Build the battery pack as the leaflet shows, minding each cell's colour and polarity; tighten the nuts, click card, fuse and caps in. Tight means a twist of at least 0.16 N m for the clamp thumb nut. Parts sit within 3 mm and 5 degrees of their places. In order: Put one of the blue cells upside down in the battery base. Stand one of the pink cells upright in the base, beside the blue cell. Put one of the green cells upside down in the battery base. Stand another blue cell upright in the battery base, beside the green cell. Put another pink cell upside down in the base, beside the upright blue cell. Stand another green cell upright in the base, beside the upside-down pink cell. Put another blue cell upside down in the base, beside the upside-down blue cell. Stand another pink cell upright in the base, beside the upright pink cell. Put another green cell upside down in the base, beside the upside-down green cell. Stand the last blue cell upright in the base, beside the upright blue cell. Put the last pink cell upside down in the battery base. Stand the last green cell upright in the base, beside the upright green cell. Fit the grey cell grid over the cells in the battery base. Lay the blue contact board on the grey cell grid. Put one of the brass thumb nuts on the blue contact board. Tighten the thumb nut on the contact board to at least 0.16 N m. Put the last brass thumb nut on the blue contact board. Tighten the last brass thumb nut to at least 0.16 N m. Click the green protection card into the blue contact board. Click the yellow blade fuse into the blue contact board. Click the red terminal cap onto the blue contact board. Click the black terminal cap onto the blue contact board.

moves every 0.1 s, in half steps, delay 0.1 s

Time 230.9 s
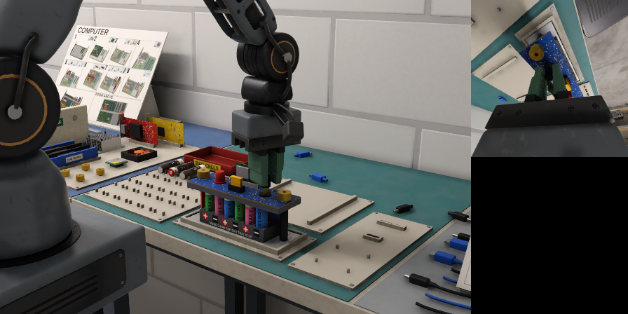C517 R511579474500600500414500450014e465468439

R500524500
R500522500
R500524500
R500526500
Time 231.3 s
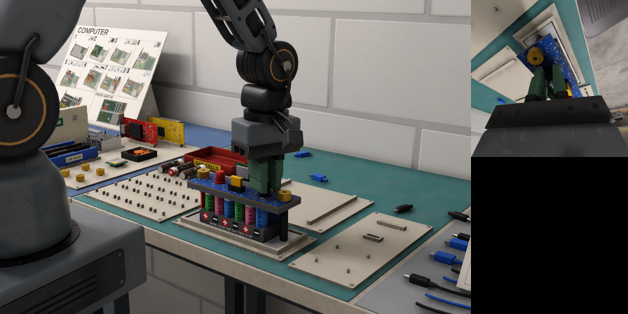C517 R511582474500600500414500449014e467469441

hold
hold
R500512500
R500500500
R500498500
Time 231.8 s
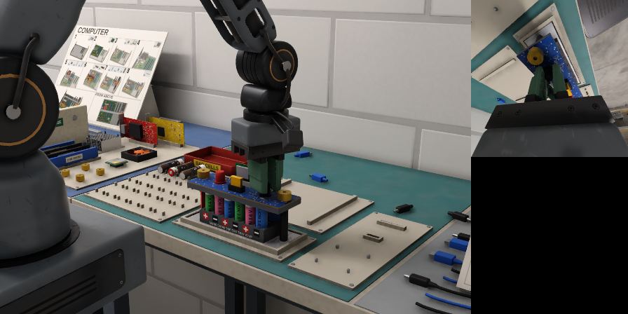C517 R511582474500600500414500449014e466469440

R500496500
hold
hold
R500498500500500500510
R500500500500500500508
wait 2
